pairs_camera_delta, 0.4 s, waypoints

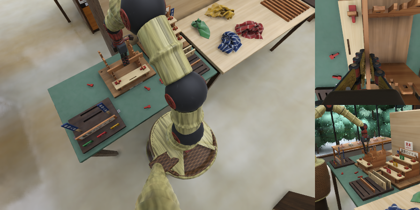R -224 -301 911, 0 36 93, -57 -77 29, 9. Base. Camera 911, 0 -36 -93

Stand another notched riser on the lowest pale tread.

position x=-8 y=+11 z=+27 rotation rx=-0.1 ry=-0.6 rz=+0.3 grip=-9 | base forward=+0 left=+0 turn_left=+0.0
